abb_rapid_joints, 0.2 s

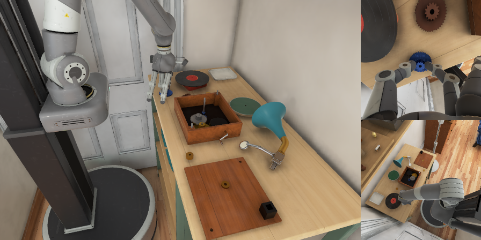R joints -36 12 -14 133 -6 41 126, 410 147 29, 0 0 -100, -48 -88 0, 19, tips 0 -24 176, 30 125 157, 0 18 178, -30 125 157. Torso joints 697. Base. Camera 282 -742 550, 17 77 -62, 98 -21 1
MoveAbsJ [-35.8,12.4,-13.7,132.5,-6.0,41.3,126.5], vmax, fine, tool0;
g_MoveTo 18.7;
Set_thumb [0.0,-23.7,175.7];
Set_index [30.3,124.6,157.1];
Set_middle [0.0,18.3,178.4];
Set_ring [-30.3,124.7,157.1];
Set_torso [697.4];
Set_base [0.0,0.0,0.0];

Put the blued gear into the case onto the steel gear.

g_MoveTo 1.7;
Set_thumb [0.0,-12.7,171.7];
Set_index [30.3,117.6,163.1];
Set_middle [0.0,4.3,172.4];
Set_ring [-30.3,115.7,165.1];
Set_base [0.1,0.0,0.0];
